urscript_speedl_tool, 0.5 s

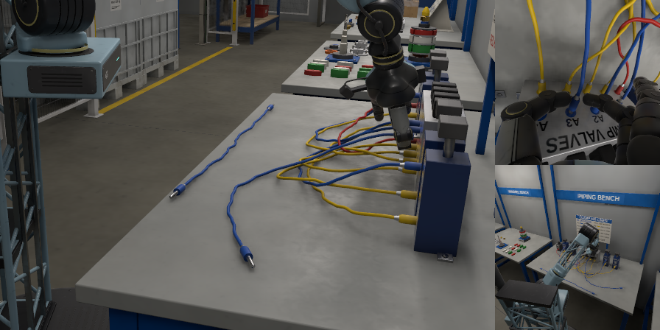R 333 364 1245, 30 92 25, 2 -27 96, 18, tips 0 -23 158, 30 105 171, 0 19 159, -30 107 171. Base. Camera 1293, 1 33 94, 100 -4 0

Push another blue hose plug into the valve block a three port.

speedl(in_tool([0.001, -0.001, 0.000, -0.01, 0.01, -0.02]), a=5)
rq_move(243)
set_thumb([0.000, 0.008, -0.003])
set_index([0.000, 0.011, -0.008])
set_middle([0.000, -0.014, -0.006])
set_ring([0.000, 0.009, -0.007])
set_base([0.000, 0.000, 0.000])
